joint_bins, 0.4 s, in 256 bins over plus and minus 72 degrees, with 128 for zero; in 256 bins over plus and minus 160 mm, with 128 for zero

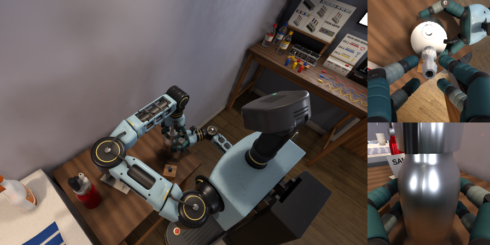R joints -15 -6 -6 111 -106 66 -170, 415 22 93, 37 93 -8, 93 -37 0, 66, tips 19 -41 131, 19 42 131, -19 42 131, -19 -42 131. L joints 101 28 -87 111 102 -94 140, 386 44 226, 0 0 -100, -54 -84 0, 25, tips 19 20 131, 19 -21 131, -19 -20 131, -19 20 131. Torso joints 742. Base. Camera 1 401 951, 43 -46 -77, -63 -77 11

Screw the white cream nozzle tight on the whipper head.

128 128 128 128 128 128 128 118 128 128 128 128 128 128 128 128 128 128 128 128 128 128 128 128 128 128 128 24 128 123 128 128 132 128 128 133 128 128 124 128 128 128 128 128
